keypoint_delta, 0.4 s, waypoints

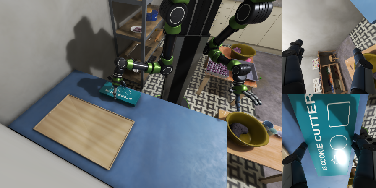R -154 767 656, 2 100 1, 40 -2 91, 115, tips 0 -66 146, 12 66 147, -12 66 147. L 678 671 463, 16 32 -93, -5 95 31, 126, tips 0 75 145, 12 -74 147, -12 -74 147. Base. Camera 1612, 1 77 64, 100 -1 0

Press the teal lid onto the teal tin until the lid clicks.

R503507503501496508489503481t500528503i500478503m500478503 L500500500 B500500500
